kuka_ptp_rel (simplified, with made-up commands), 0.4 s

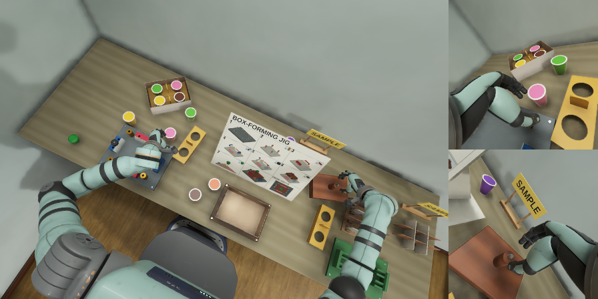R joints 43 45 -13 59 82 -72 -4, 615 -403 117, 0 1 -100, 94 34 0, 38, tips 12 15 105, 18 65 105, 4 65 105. L joints 12 50 -23 124 44 -104 132, 439 311 107, 26 -21 -94, -63 -78 0, 43, tips 13 -11 104, 18 -67 105, 3 -67 106. Torso joints 290. Base. Camera 232 49 964, 32 4 -95, 44 -89 11

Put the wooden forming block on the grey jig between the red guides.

R: PTP_REL {A1 -0.74, A2 -2.48, A3 -0.14, A4 -4.58, A5 -1.52, A6 4.67, A7 -5.33}
R: GRIP(37.8)
L: GRIP(43.1)
